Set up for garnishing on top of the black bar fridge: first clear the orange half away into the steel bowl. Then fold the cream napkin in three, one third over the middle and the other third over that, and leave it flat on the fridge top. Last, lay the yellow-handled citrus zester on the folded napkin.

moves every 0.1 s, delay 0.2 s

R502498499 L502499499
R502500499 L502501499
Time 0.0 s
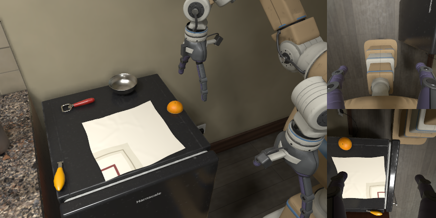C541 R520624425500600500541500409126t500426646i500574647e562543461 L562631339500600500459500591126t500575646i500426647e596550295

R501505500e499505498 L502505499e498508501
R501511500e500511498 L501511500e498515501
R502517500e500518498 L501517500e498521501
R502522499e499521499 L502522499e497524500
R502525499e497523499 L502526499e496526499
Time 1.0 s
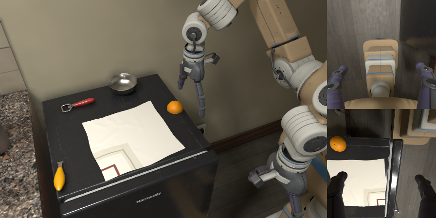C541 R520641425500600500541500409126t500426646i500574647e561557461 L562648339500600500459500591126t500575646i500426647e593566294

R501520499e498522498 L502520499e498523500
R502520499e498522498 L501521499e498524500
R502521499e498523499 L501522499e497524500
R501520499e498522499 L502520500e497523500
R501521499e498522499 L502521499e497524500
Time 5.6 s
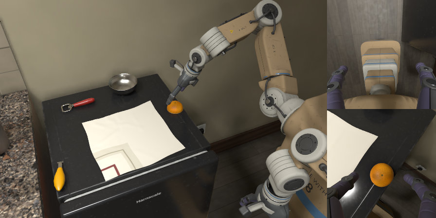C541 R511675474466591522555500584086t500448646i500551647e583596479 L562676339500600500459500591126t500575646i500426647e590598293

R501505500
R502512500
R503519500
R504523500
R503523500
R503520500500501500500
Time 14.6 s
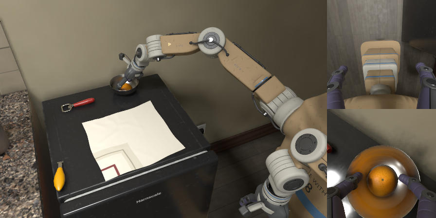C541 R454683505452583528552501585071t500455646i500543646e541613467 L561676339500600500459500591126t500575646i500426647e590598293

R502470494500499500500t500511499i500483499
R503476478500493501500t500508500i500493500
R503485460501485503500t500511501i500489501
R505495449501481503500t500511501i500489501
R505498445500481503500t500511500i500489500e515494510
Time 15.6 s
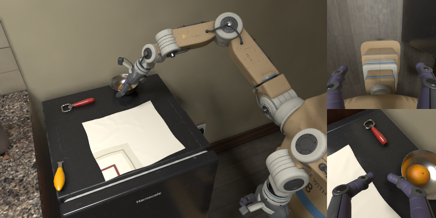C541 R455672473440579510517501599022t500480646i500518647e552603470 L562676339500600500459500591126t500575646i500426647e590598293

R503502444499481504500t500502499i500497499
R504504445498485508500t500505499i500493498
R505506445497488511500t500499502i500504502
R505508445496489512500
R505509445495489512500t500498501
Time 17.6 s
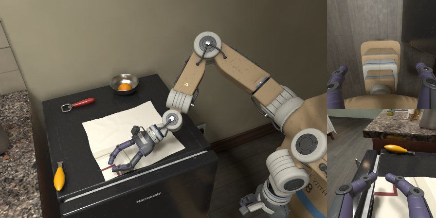C541 R459682392420541456452501588015t500484646i500515647e536616463 L562676339500600500459500591126t500575646i500426647e590598293

R492516495
R495514496
R499511498
R501506500
hold
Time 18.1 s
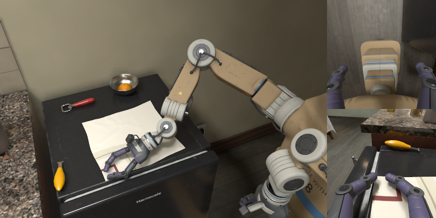C541 R454689390420541456452501588015t500484646i500515647e531620457 L562676339500600500459500591126t500575646i500426647e590598293

hold
Ri500501500
Rt500506500i500495500
hold
Rt500501500i500495500
Ri500494500
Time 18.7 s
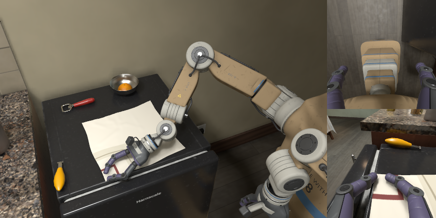C541 R454691390420541456452501588012t500485647i500514647e530621457 L562676339500600500459500591126t500575646i500426647e590598293

Rt500499499i500495500
Ri500494500
Ri500494499
Ri500494499
Rt500503499i500498499
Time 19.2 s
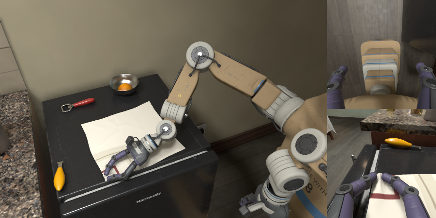C541 R454691390420541456452501588007t500483647i500507647e530621457 L562676339500600500459500591126t500575646i500426647e590598293

Rt500506498i500494497
R502499500t500508497i500492496
Ri500493497
hold
hold
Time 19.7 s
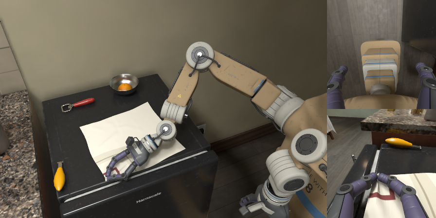C541 R454691390420541456452501588000t500485646i500500645e530621457 L562676339500600500459500591126t500575646i500426647e590598293

R499492504
R496484506
R495479506501500499500t500506498i500497498
R496481505t500504499i500499500
R498488503
Ri500498499
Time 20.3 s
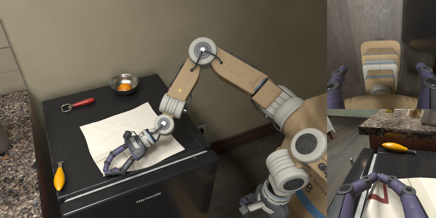C541 R452686392420542456452501588000t500486646i500501645e532618458 L562676339500600500459500591126t500575646i500426647e590598293

Ri500497499
hold
hold
R500495503
R496490508501500499500
R491486515
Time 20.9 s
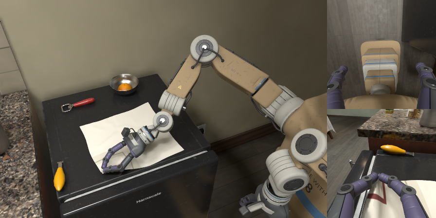C541 R452684393421542456452500588000t500486646i500502646e533617459 L562676339500600500459500591126t500575646i500426647e590598293

R488485521501501498500
R485488525502501497500
R482491529502500497500e504503508
R482497531502500497500
R483503531502500497500
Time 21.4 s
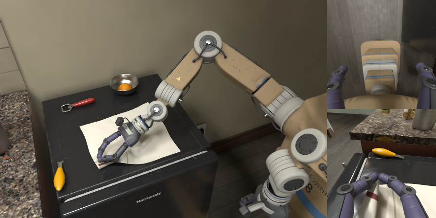C541 R446679401422545458453500588000t500486646i500502646e536614462 L562676339500600500459500591126t500575646i500426647e590598293

R485509530502501497500
R488513526501501498500
R491514522501500499500
R493514517501500499500
R494511513501500499500
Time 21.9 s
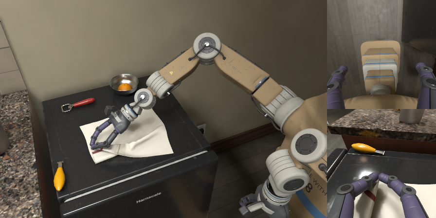C541 R437683416424551459453500588000t500486646i500502646e536618465 L562676339500600500459500591126t500575646i500426647e590598293

R495508511
R498503506i500499499
R503500499t500499499i500507500
R504498495t500495500i500515501
R504498496t500494500i500516501
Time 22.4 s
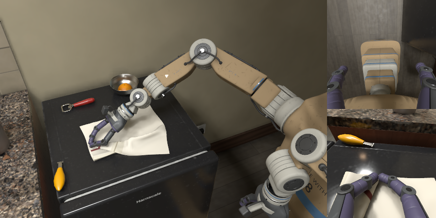C541 R434689423425552459452500588000t500486646i500502646e534623464 L562676339500600500459500591126t500575646i500426647e590598293

hold
hold
R501498501
R498499506
R494500512
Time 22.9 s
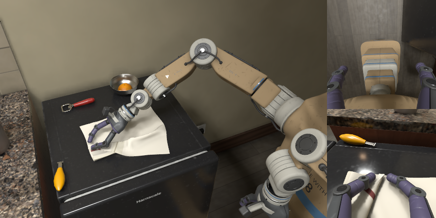C541 R435689422425552459453500588021t500481646i500518646e534622464 L562676339500600500459500591126t500575646i500426647e590598293

R492500516
R491497518t500503500i500497500
R492491518t500503499i500495498
R494484515t500503500i500497500
R503476508501501497500i500497499
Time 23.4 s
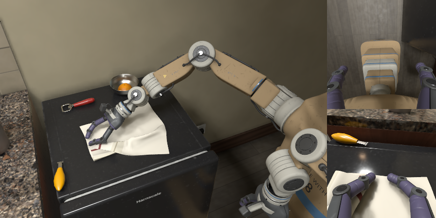C541 R431689428425552459452500588021t500481646i500518646e533625464 L562676339500600500459500591126t500575646i500426647e590598293

R515471500502503493500i500500501
R532476490504505487500t500502499i500497499
R545484484506506483500t500499500i500501500
R550489481507507481500t500500501i500501501e515464490
R552491481507507480500t500499501e512466484
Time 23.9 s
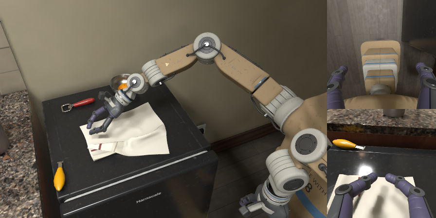C541 R435680431429560463456503590014t500484645i500515646e538615465 L562676339500600500459500591126t500575646i500426647e590598292

R552492481507507479500
R552492482507507479500e507472478
R552495485506507479500e503484485
R553498487506507479500e499493490
R553502490506507479500e496497490
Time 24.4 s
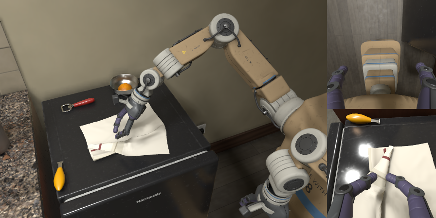C541 R461676422449584479468505595015t500484646i500516647e546598459 L562676339500600500459500591126t500575646i500426647e590598293

R552505493507506479500e494500490
R549506495506506480500e494498489
R545506496505506482500e493499490
R539505496505505485500e492502492
R533504497504504487500
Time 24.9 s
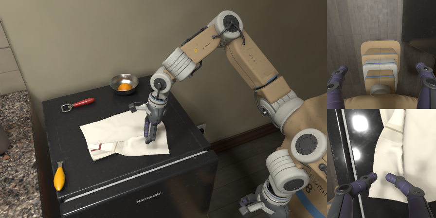C541 R487678418479597492481504598015t500484646i500516647e546596456 L562676339500600500459500591126t500575646i500426647e590598293

R526503497503503490500
R520502498502502492500
R512501499
R505499499
hold
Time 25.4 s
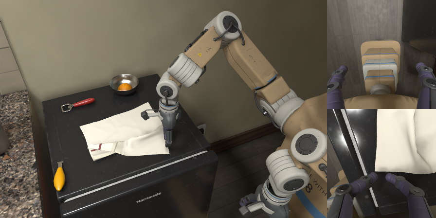C541 R502681417499600499488501599015t500484646i500516647e544595453 L562676339500600500459500591126t500575646i500426647e590598293

hold
R499505499
R496512499501499500500
R495517499501498500500
R496516499500498500500
R499514499
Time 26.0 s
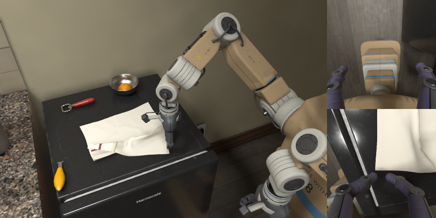C541 R502683417500600500488500599015t500484646i500516647e543596452 L562676339500600500459500591126t500575646i500426647e590598293

R501510500
R501505500
hold
hold
Rt500505500i500496500
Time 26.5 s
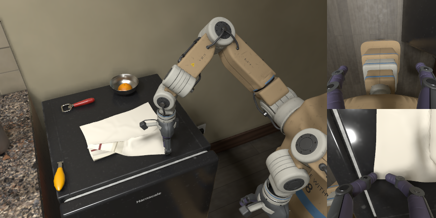C541 R501690417501600500486500599015t500484646i500515646e540599452 L562676339500600500459500591126t500575646i500426647e590598293

hold
Rt500505500
Rt500505500i500496501
Rt500505500
Rt500505500i500496500
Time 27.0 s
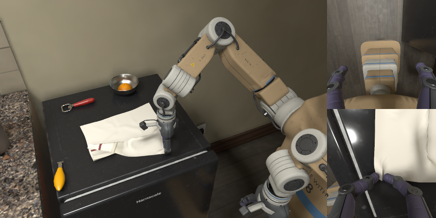C541 R501690417500600499486501599006t500488646i500511646e540599452 L562676339500600500459500591126t500575646i500426647e590598293

R502501500t500505500i500496500
R502501500t500505500i500495500
Rt500506500i500499500
Rt500504498i500495498
Rt500508496i500489495
Rt500508496i500488495
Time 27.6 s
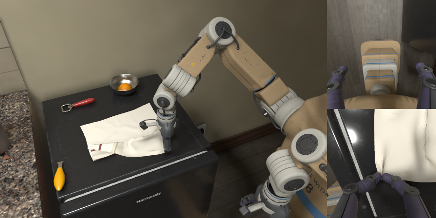C541 R501689417500600499486501599000t500493648i500509648e540599452 L562676339500600500459500591126t500575646i500426647e590598293

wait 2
R500494504500499500500
R499486508500498500500
R497476513500496500500
R496471517501494500500
R494472523501493500500
